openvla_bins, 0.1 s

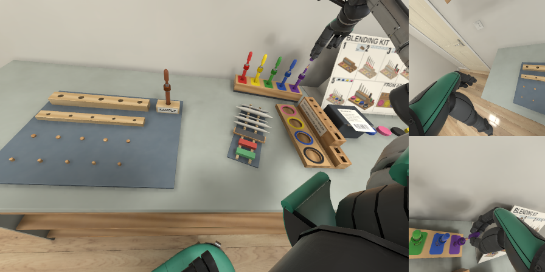R 425 -313 613, -14 62 77, 50 -63 60, 5, tips 15 37 125, 24 57 125, 7 57 125, -10 43 56, -22 42 51. L -441 -157 -36, -12 64 76, 75 55 -36, 96, tips 15 12 123, 21 -106 124, 4 -106 125, -13 -107 122, -28 -104 102. Base. Head -32 39. Camera 1213, 12 -64 -76

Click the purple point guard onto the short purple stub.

128 129 129 128 131 127 0 128 128 128 128 128 128 128 128 128 128 128 128 128 128 128 128 128 128 128 128 128 255 128 128 128 128 128 128 128 128 128 128 128 128 128 128 128 128 128 128 128 128
